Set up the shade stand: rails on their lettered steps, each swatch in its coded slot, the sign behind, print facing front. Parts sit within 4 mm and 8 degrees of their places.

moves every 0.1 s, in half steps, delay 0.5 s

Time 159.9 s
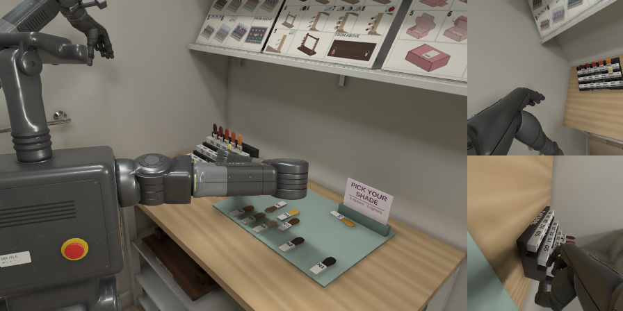C523 R509640540560560553436497576016t517525606i517569607m507543574r490540566l479539560e534592434 L394535525501600508479508403096t515512623i521394624m504394625r487393622l472396602e345536450

R544504434471498536500e495524459
R551508424465496541500e495528468
R555512414461496546500e497524483
R561510406458496549500e498516490
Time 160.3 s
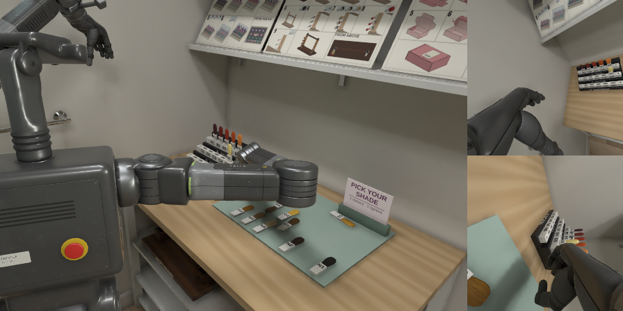C523 R518642525541582539435497576016t517525606i517569607m507543574r490540566l479539560e535587417 L393535525501600508479508403096t515512623i521394624m504394625r487393622l472396602e345536450

R565512399457496547500e502512507
R566514397460496544500
R564516403462496539500
R553520420469496532500
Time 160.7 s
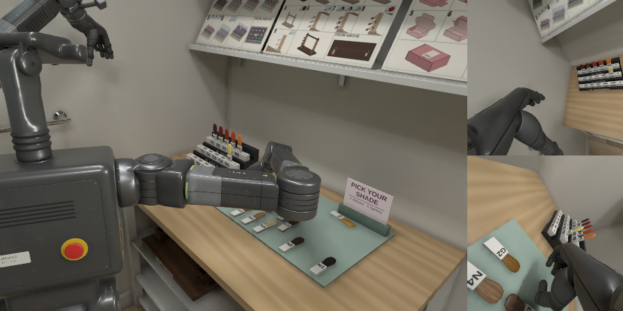C523 R528645510518596520435497576016t517525606i517569607m507543574r490540566l479539560e534589408 L393535525501600508479508403096t515512623i521394624m504394625r487393622l472396602e345536450

R539526437475498523500
R524528461485498513500
R508526483492498506500
R501516496
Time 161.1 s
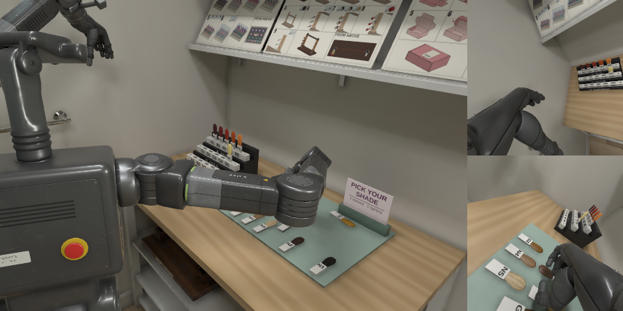C523 R540647490487599493434496575016t517525606i517569607m507543574r490540566l479539560e534592407 L393535525501600508479508403096t515512623i521394624m504394625r487393622l472396602e345536450

R499506499
hold
hold
R497498500
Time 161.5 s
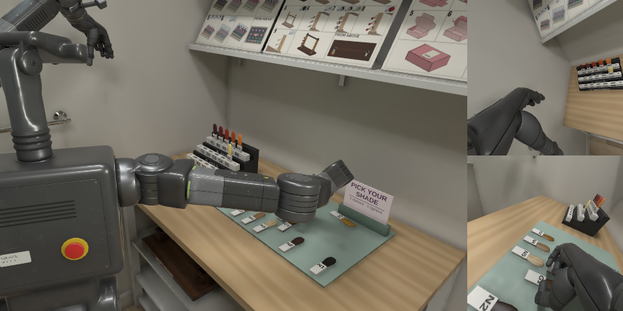C523 R547653478473594480433497574016t517525606i517569607m507543574r490540566l479539560e534592411 L394535525501600508479508403096t515512623i521394624m504394625r487393622l472396602e345536450

hold
R496500501
R494500503
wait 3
R499508499
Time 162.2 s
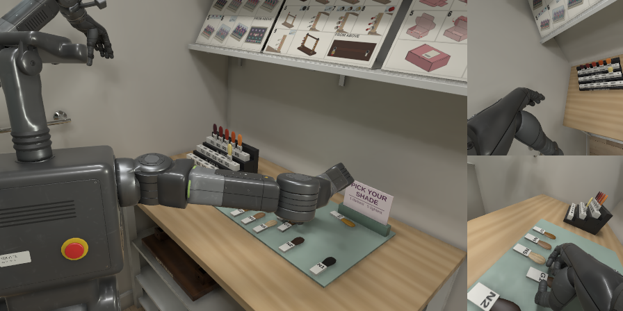C523 R547654478473594479433497574016t517525606i517569607m507543574r490540566l479539560e535593412 L394535525501600508479508403096t515512623i521394624m504394625r487393622l472396602e345536450

R497520497499502499500
R497524497
R499520499t500502500i500498500
R500512497
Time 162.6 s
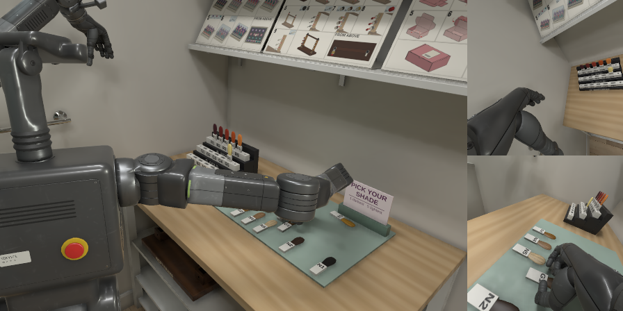C523 R546655478473594479433497574016t517525606i517569607m507543574r490540566l479539560e535593413 L394535525501600508479508403096t515512623i521394624m504394625r487393622l472396602e345536450

R503506494
R504502493i500498500
R503502494t501504499i501496499m500500498r500500498l500500498
Rt500499500i500499500m499500500r499500500l501500500
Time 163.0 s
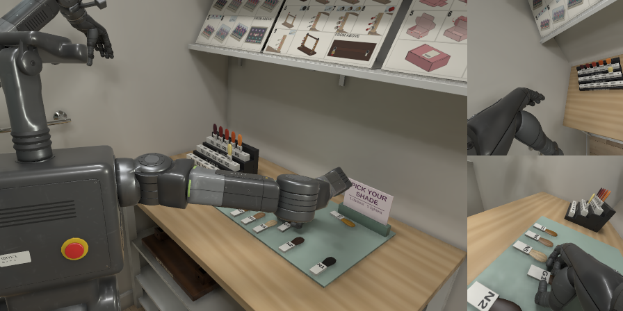C523 R546659478473594478433498574016t517525606i517569607m507543574r490540566l479539560e534594413 L394535525501600508479508403096t515512623i521394624m504394625r487393622l472396602e345536450

R499498499t501499500i500501500r500500501l500500501
R499498499t500499501m500500501l500500501
Rt500504501
hold
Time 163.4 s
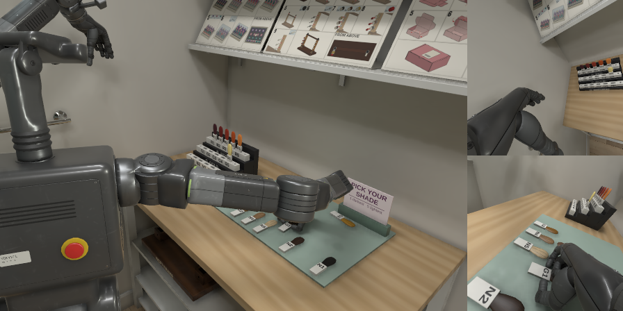C523 R547660477473594478433498574013t517527606i517566607m507543574r490540566l479539560e534594413 L394535525501600508479508403096t515512623i521394624m504394625r487393622l472396602e345536450

Rt500504500
Rt500499499i500499500
Rt500501498i500496499m500500499r500500498l500500499
Rt501504498i501494498m500500497r500500497l501500497
R497494500t501506498i501494498r500500497
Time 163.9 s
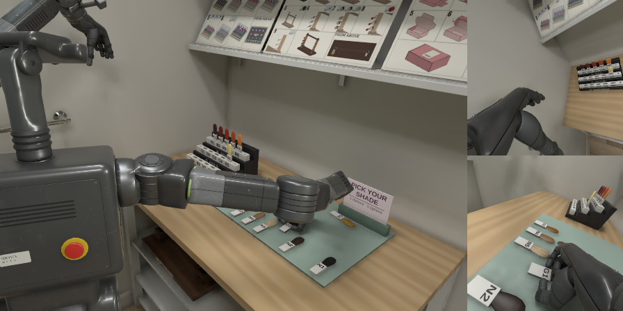C523 R547661477473594478433498574011t517529607i517567607m506543574r490540566l479539560e534594413 L394535525501600508479508403096t515512623i521394624m504394625r487393622l472396602e345536450

R497490500t501507498i501494498m500500497r500500497l501501497
R499484499m500500497r500500497
R499478499m500500497r500500497l500500498
R497474500i501493497m500500497r500500497l500500498
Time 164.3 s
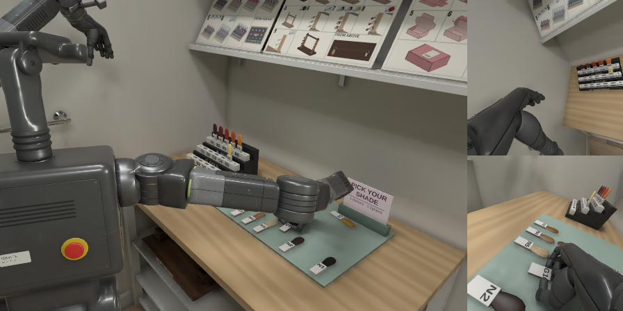C523 R548661477473594478433498574010t517530606i517566607m506543573r490540565l479539559e534595413 L394535525501600508479508403096t515512623i521394624m504394625r487393622l472396602e345536450

R497474500m500500497l500500498
R497478500t500507497m500500497r500501497l500501498
hold
Rm500501498l500501498
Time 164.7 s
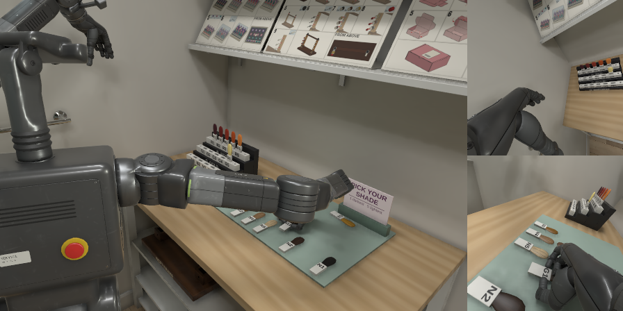C523 R548659477473594478433498574009t518530606i518565607m506543569r490540561l479540556e534594413 L394535525501600508479508403096t515512623i521394624m504394625r487393622l472396602e345536450

Rm500501498r499501499
hold
R496494501
R492482509501500499500m500501499r500501499l500501499
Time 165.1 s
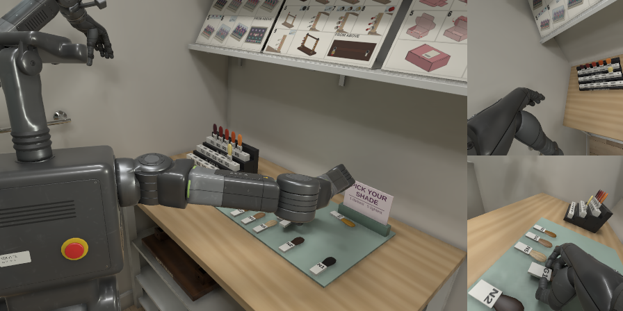C523 R548655477474594478433498574009t518530607i517565607m506543565r490541558l479540553e534593412 L393535525501600508479508403096t515512623i521394624m504394625r487393622l472396602e345536450

R485468519504500496500
R471454539508500491500
R457448559513502487500
R443444581518502481500
R433448594522502477500
R426454601525502474500
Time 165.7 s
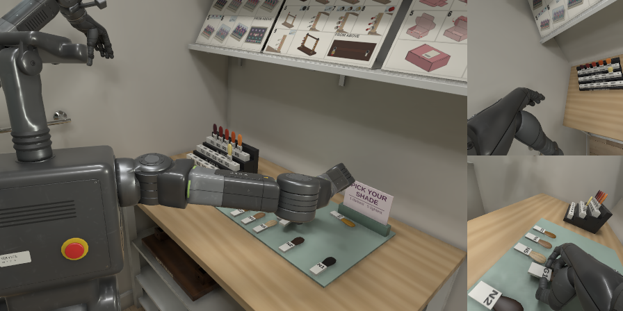C523 R547654477474594479433498574010t518530607i517565607m506545563r490542557l478541551e534593412 L394535525501600508479508403096t515512623i521394624m504394625r487393622l472396602e345536450

R425464603526502470500
R425472606528502468500
R422476609531502468500
R422480609532504467500
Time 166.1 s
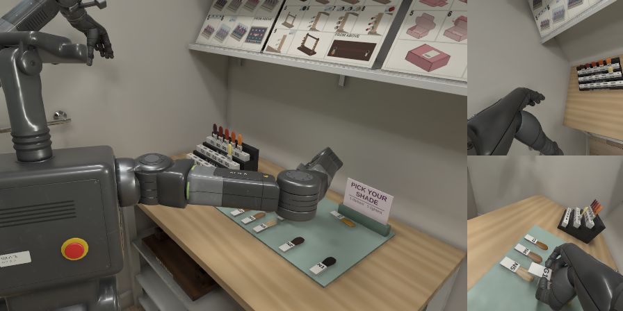C523 R540645488482597487434498575010t518530607i517565607m506545562r490542556l478542551e534590410 L393535525501600508479508403096t515512623i521394624m504394625r487393622l472396602e345536450

R421482607532504464500e500496566
R421486607532502464500e497502578
R422488609532502464500
R424490607532502464500
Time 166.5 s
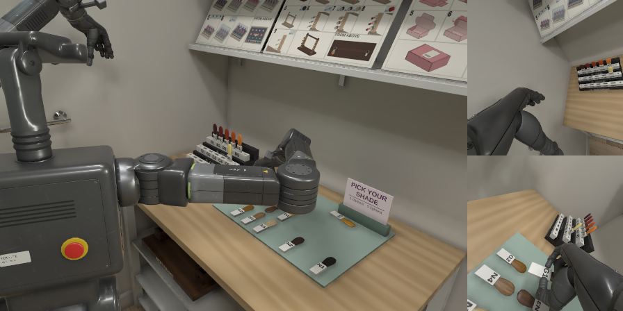C523 R526637510501600504434498575010t518530607i517565607m506545562r490542556l478542551e535588415 L393535525501600508479508403096t515512623i521394624m504394625r487393622l472396602e345536450

R422490609533502463500
R422490609532504464500
R425490609532504464500
R425492609531504466500
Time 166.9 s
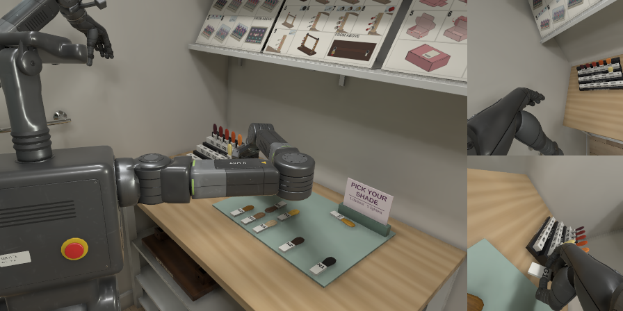C523 R512634532524594524435497576010t518530607i517565607m506545562r490542556l478542551e535587428 L393535525501600508479508403096t515512623i521394624m504394625r487393622l472396602e345536450

R428492608529502467500
R427492610526502467500
R429490610526504467500e415524604
R434492603524504473500e411518595
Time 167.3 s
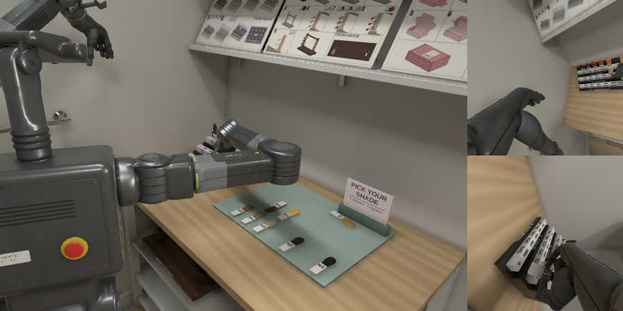C523 R497632554545579542435496576010t518530607i517565607m506545562r490542556l478542551e530588449 L393535525501600508479508403096t515512623i521394624m504394625r487393622l472396602e345535450

R441492598521502476500e409516582
R460500587517502480500
R484506568513502484500
R505512544507502490500
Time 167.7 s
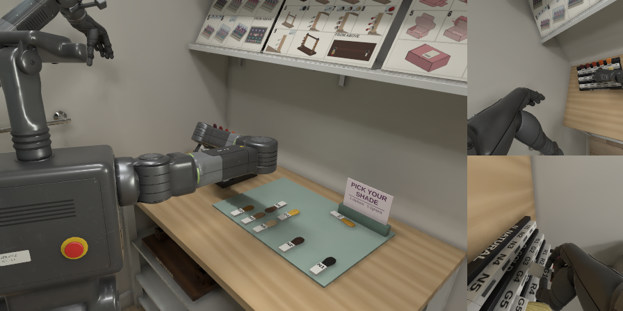C523 R483630577560558555435496576010t518530607i517565607m506545562r490542556l478542551e518592471 L393535525501600508479508403096t515512623i521394624m504394625r487393622l472396602e345535450

R516512524
R516506507
hold
hold
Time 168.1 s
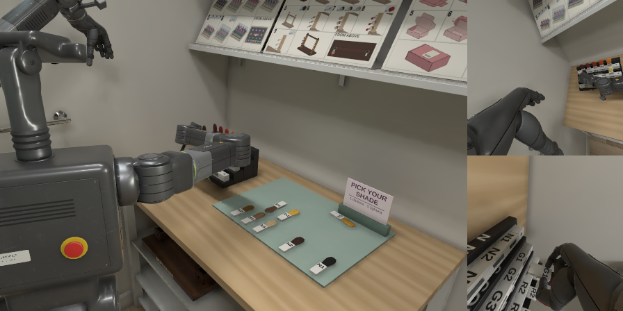C523 R471628597569539561436495576010t518530607i517565607m506545562r490542556l478542551e500596487 L393535525501600508479508403096t515512623i521394624m504394625r487393622l472396602e345535450

hold
hold
hold
R501496499
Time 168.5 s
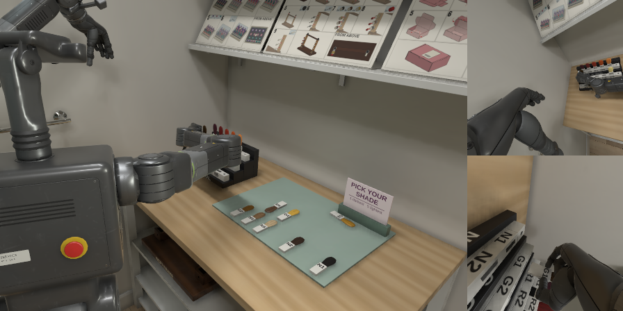C523 R472631603571535561436496577010t518530607i517565607m506545562r490542556l478542551e495598490 L393535525501600508479508403096t515512623i521394624m504394625r487393622l472396602e345535450

R501496496
hold
hold
hold
hold
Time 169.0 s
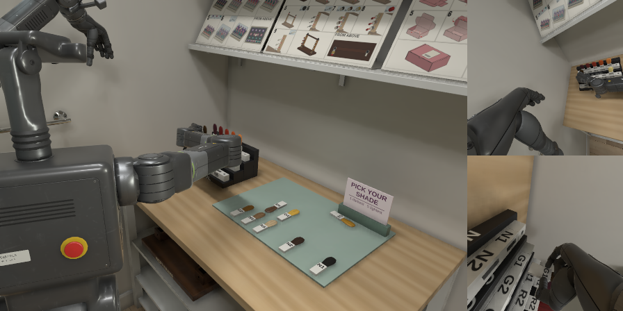C523 R472631603571535561436496577010t518530607i517565607m506545562r490542556l478542551e495598490 L393535525501600508479508403096t515512623i521394624m504394625r487393622l472396602e345535450

R499500499
R497506500501500499500
R497508500
R499508499
R500506497
R500504497
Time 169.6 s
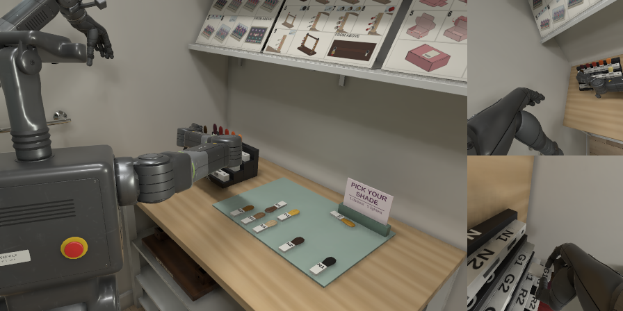C523 R473631603571535561436496577010t518530607i517565607m506545562r490542556l478542551e496598490 L393535525501600508479508403096t515512623i521394624m504394625r487393622l472396602e345535450

R500504497
R500506497
R500508497
R499508499
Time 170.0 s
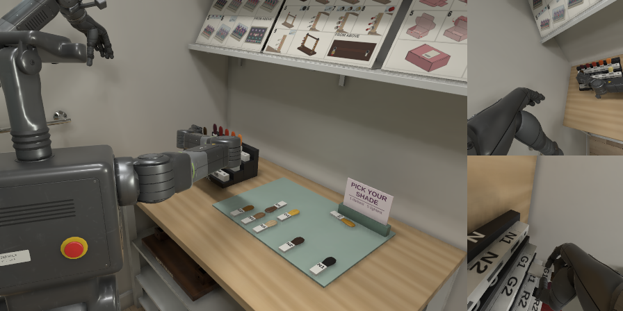C523 R472633603571534561436496577010t518530607i517565607m506545562r490542556l478542551e495599490 L393535525501600508479508403096t515512623i521394624m504394625r487393622l472396602e345535450

R497508497
R497508497
R499508496
R500508497r500501500
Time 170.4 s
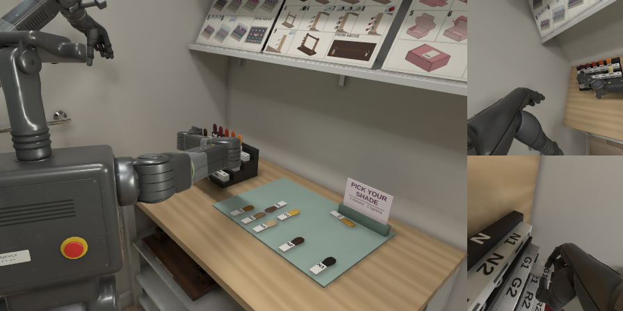C523 R473634603571534561436496577010t518530607i517565607m506545562r490542556l478542551e495600490 L393535525501600508479508403096t515512623i521394624m504394625r487393622l472396602e345535450

Rt500503499i501497499
R497500497t500499500i500500501r500499500
R496498496i500501500r500499500
R496498496t500498500i500502500
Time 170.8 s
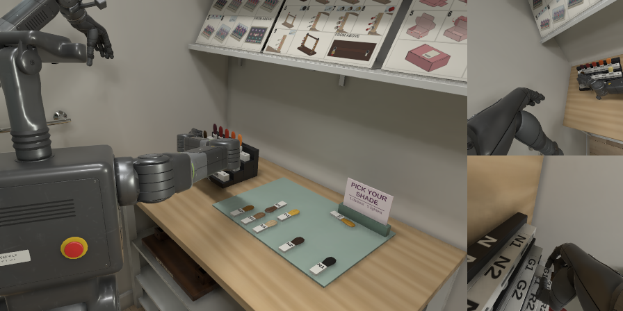C523 R473637603571534561436496577010t518530607i517565607m506545562r490542556l478542551e494601491 L393535525501600508479508403096t515512623i521394624m504394625r487393622l472396602e345535450

Rt500498500i500503499
R497496497t500497500
R494496494t499497500m500499504r500499502l500499501
R493496493m500499506r500499506l501498505
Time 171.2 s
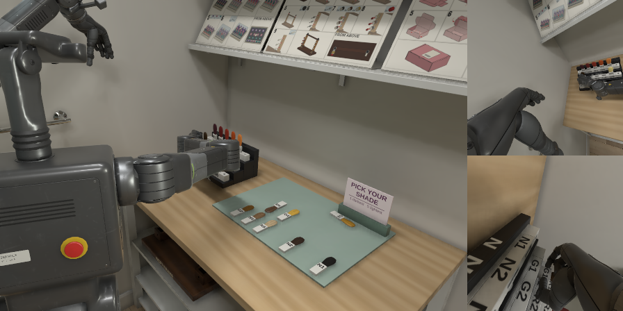C523 R473638603571534561436496577010t518530607i518565608m506545562r490543556l478542551e494602490 L393535525501600508479508403096t515512623i521394624m504394625r487393622l472396602e345535450

R493496493t500499500m500500506r500499505l500498504
R497496494m500500506l501498504
Rm500500505r500500502l501498503
R500496497m500499504r500500502l501499503
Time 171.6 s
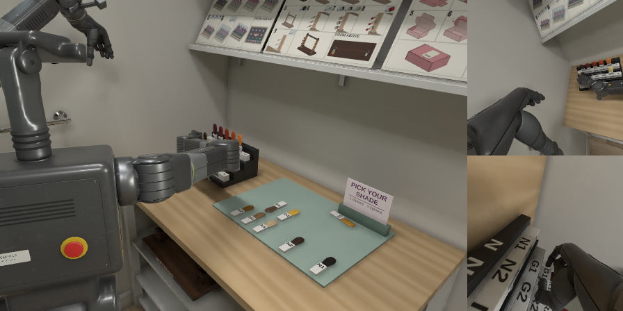C523 R472639603571534561436496577015t518527607i518568607m506545562r490542556l478542551e494602491 L393535525501600508479508403096t515512623i521394624m504394625r487393622l472396602e345535450

Rm500499503r500500502
R497496494r500500502
R487492482r500500502l500500501
R484488465497500503500r500500502
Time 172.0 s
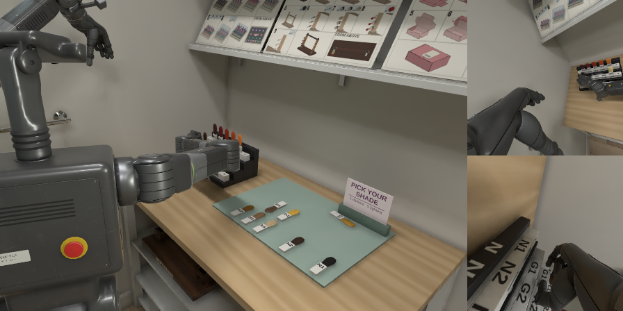C523 R471638602571534561436496577016t517525607i518569607m506544570r490541561l478540555e494602490 L393535525501600508479508403096t515512623i521394624m504394625r487393622l472396602e345535450

R503486439493500510500l500501501e548482471
R534486419487500516500e573470454
R564488403481500523500
R576490396478500529500
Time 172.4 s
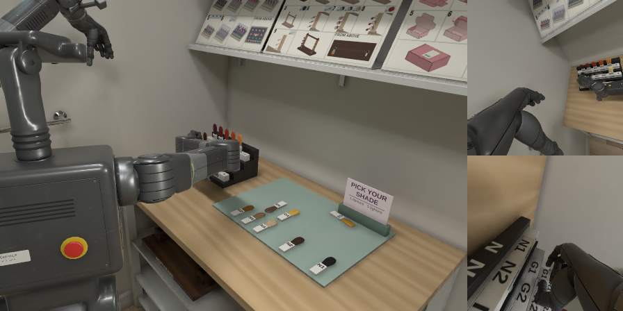C523 R471638602571534561436496577016t517525607i518569607m506543574r490541564l479538558e494602490 L393535525501600508479508403096t515512623i521394624m504394625r487393622l472396602e345535450

R583490394474500533500
R582492393472500534500
R585490393469500537500
R583492394468500539500
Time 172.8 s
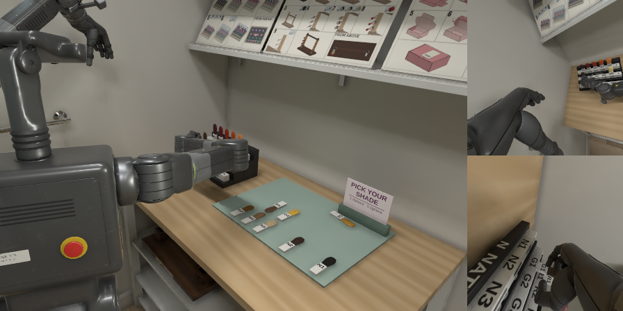C523 R472637592569541560436495577016t517525607i518569607m506543574r490541566l479539559e503599485 L393536525501600508479508403096t515512623i521394624m504394625r487393622l472396602e345535450

R585492396467500540500
R586492394468500541500
R588492396468500541500
R589494394467500543500e519492412
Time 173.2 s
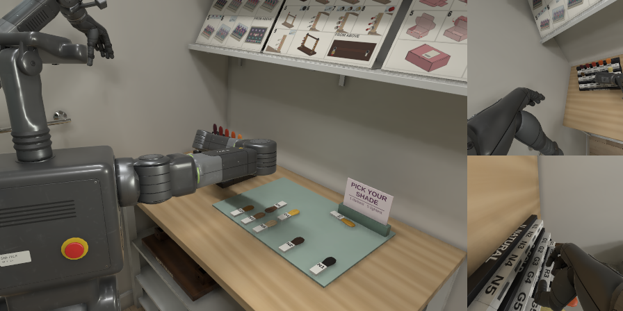C523 R488637571558563551437496577016t517525607i518569607m506543574r490541566l479539559e521593466 L394535525501600508479508403096t515512623i521394624m504394625r487393622l472396602e345536450

R588494396467500543500e512500425
R585498396467498543500e508508435
R588504396468498541500e504504448
R586508397469498540500e501504462
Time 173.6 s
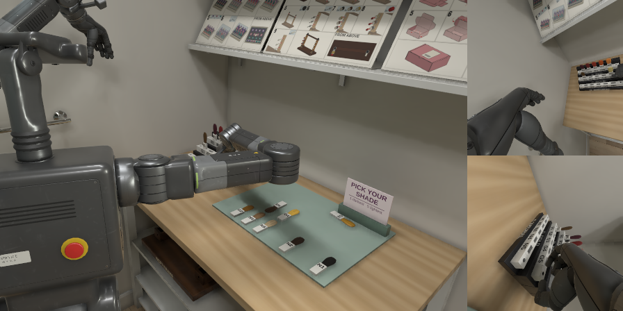C523 R504637550539585535438496578016t517525607i518569607m506543574r490541566l479539559e532587444 L393535525501600508479508403096t515512623i521394624m504394625r487393622l472396602e345536450

R588518396469500537500e500506475
R583524400472500534500
R576538407476500530500
R567548417478500526500
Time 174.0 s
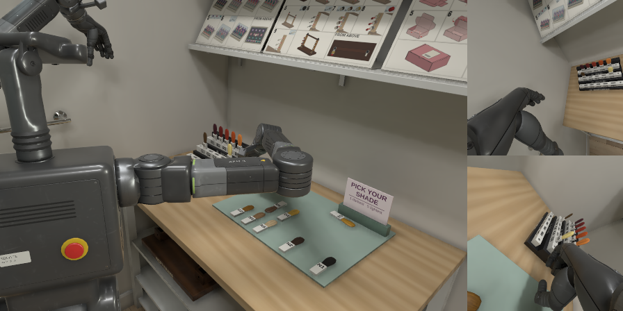C523 R521637529513598514438497579016t517525607i518569607m506543574r490541566l479539559e535587428 L393535525501600508479508403096t515512623i521394624m504394625r487393622l472396602e345536450

R553552434483500520500
R538546453487500513500
R519538474493500507500
R507528490
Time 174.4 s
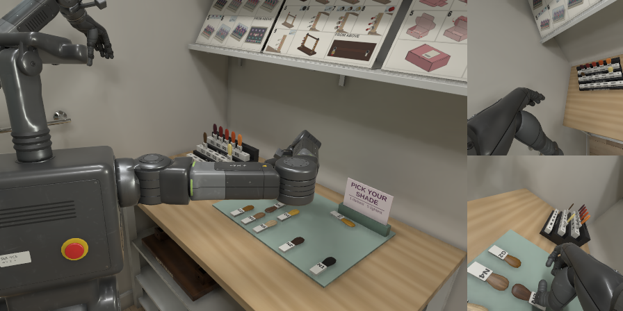C523 R537641508487599494439497579016t517525607i518569607m506543574r490541566l479539559e535588421 L394535525501600508479508403096t515512623i521394624m504394625r487393622l472396602e345536450

R499514499
hold
hold
hold
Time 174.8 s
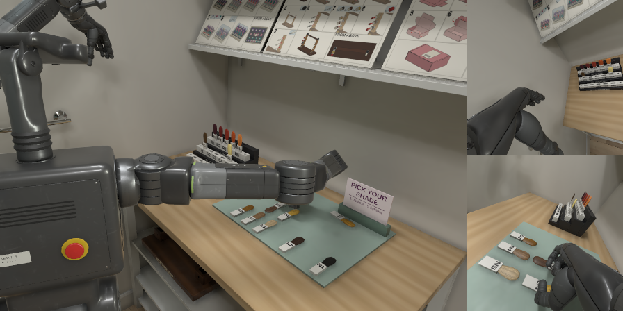C523 R548651494473595483439497579016t517525607i518569607m506543574r490541566l479539559e535589424 L394535525501600508479508403096t515512623i521394624m504394625r487393622l472396602e345536450

hold
hold
R496498499
R494498500499500501500
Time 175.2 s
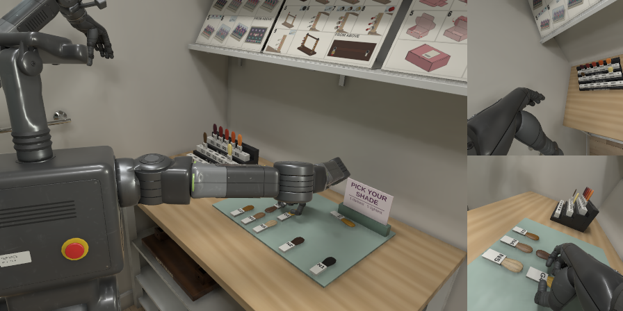C523 R549655493471594482439497579016t517525607i518569607m506543574r490541566l479539559e535590426 L393535525501600508479508403096t515512623i521394624m504394625r487393622l472396602e345536450

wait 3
R499508499501498499500
R497520497
R497524497
R499520499
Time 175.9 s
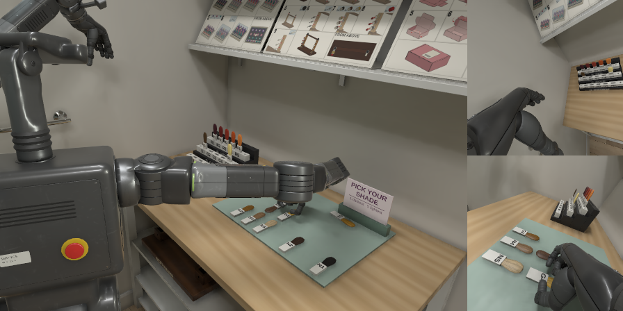C523 R548655493471594481439497579016t517525607i518569607m506543574r490541566l479539559e535590426 L393535525501600508479508403096t515512623i521394624m504394625r487393622l472396602e345536450

R497514500
R497508500
hold
R499498499
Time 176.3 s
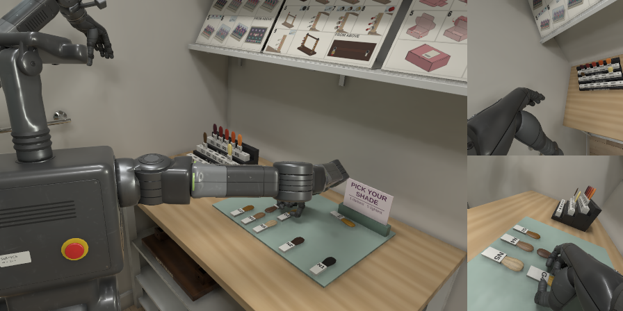C523 R548658493472594481438497579016t517525607i518569607m506543574r490541566l479539559e535591427 L393535525501600508479508403096t515512623i521394624m504394625r487393622l472396602e345536450

hold
Rt500505500i500496501
hold
Ri500495500
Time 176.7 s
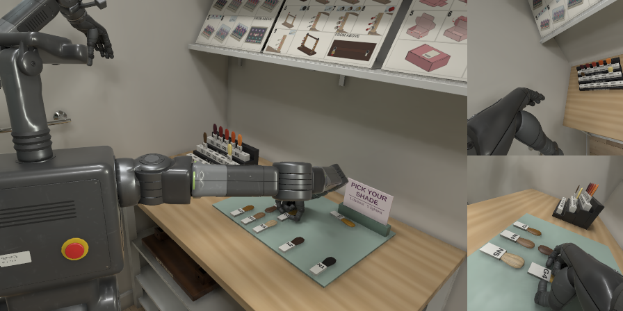C523 R548661493472594481438497579016t517525607i518569607m506543574r490541566l479539559e535591428 L394535525501600508479508403096t515512623i521394624m504394625r487393622l472396602e345536450

Rt500501500
Rt500500499i500497499m500500499
Rt500503498i501495498m500500497r500500497l500500498
Rt500505497i501494497
Rm500500497r500500497l501500497
R496494499t501507497i501493497m500500497r500500497
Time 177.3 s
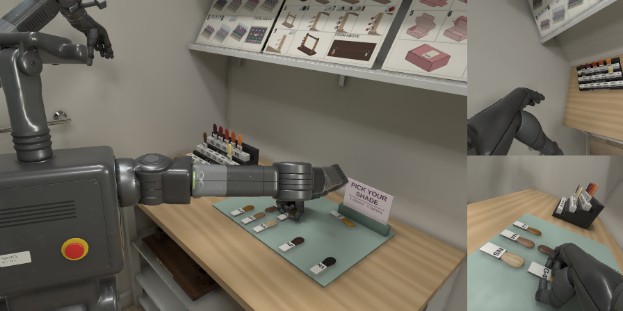C523 R548661493472594481438497579010t517529607i517565608m506543574r490541566l479539559e535591428 L393535525501600508479508403096t515512623i521394624m504394625r487393622l472396602e345536450

R496490499m500500497r500500497l501501498
R497484500m500500497r500500497l500500498
R499478499m500500497r500500497l500500498
R499474499
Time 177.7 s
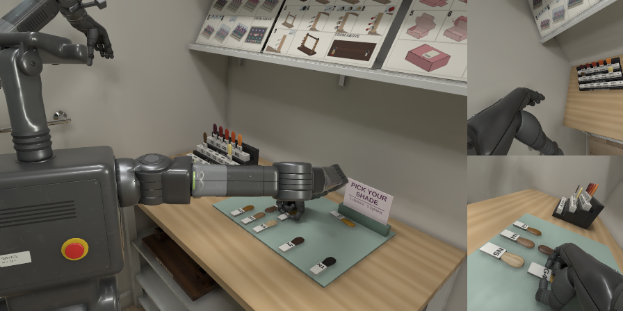C523 R548661493472594481438497579010t517529606i518564608m506543572r490541563l479539557e535591428 L393535525501600508479508403096t515512623i521394624m504394625r487393622l472396602e345536450

R497472497m500500497r500501497l500501498
R496478499
hold
Rm500501498r499501499l500501499
